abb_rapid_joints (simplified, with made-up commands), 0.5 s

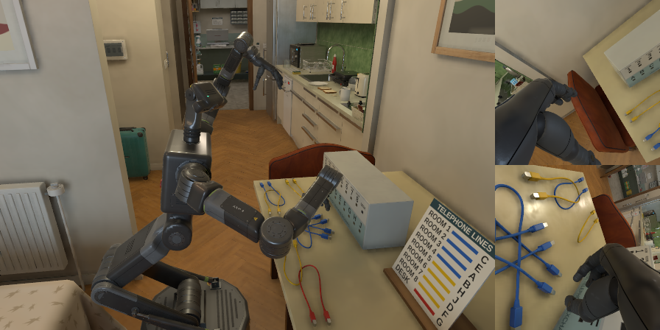R joints 79 43 -59 94 99 -70 -71, 556 -122 873, 41 12 -91, -29 96 0, 13, tips 15 27 124, 15 67 126, 6 43 75, -10 40 66, -22 39 60. L joints 155 52 -83 88 101 -112 38, 399 298 1266, 0 0 -100, -100 0 0, 96, tips 15 12 123, 21 -106 124, 4 -106 125, -13 -107 122, -28 -104 102. Torso joints 179. Base. Camera 136 -1223 1557, 10 91 -40, 99 -11 -2
T_ROB_R: MoveAbsJ [79.2,42.6,-58.7,93.6,98.7,-70.2,-71.0], v10, fine, tool0;
T_ROB_R: g_MoveTo 12.8;
T_ROB_R: Set_thumb [14.6,27.3,124.1];
T_ROB_R: Set_index [15.3,66.7,125.7];
T_ROB_R: Set_middle [6.1,43.4,74.5];
T_ROB_R: Set_ring [-10.0,40.3,66.3];
T_ROB_R: Set_little [-21.5,39.0,60.0];
T_ROB_L: MoveAbsJ [155.0,52.2,-82.6,87.6,101.0,-112.2,38.3], v10, fine, tool0;
T_ROB_L: g_MoveTo 96.0;
T_ROB_L: Set_thumb [15.0,12.0,123.1];
T_ROB_L: Set_index [21.1,-105.7,124.2];
T_ROB_L: Set_middle [4.0,-106.2,125.3];
T_ROB_L: Set_ring [-12.5,-106.9,121.5];
T_ROB_L: Set_little [-28.1,-104.4,102.2];
Set_torso [179.3];
Set_base [0.0,0.0,0.0];

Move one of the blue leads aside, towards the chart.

T_ROB_R: MoveAbsJ [71.8,47.2,-57.8,100.0,95.8,-58.3,-79.6], v60, fine, tool0;
T_ROB_R: g_MoveTo 5.8;
T_ROB_R: Set_thumb [15.4,33.3,123.0];
T_ROB_R: Set_index [16.0,59.2,123.7];
T_ROB_R: Set_middle [6.0,43.4,73.6];
T_ROB_R: Set_ring [-10.0,40.4,65.3];
T_ROB_R: Set_little [-21.3,39.0,59.6];
T_ROB_L: MoveAbsJ [154.9,52.3,-82.6,87.7,101.0,-112.1,38.3], v10, fine, tool0;
Set_base [0.1,-0.3,0.0];
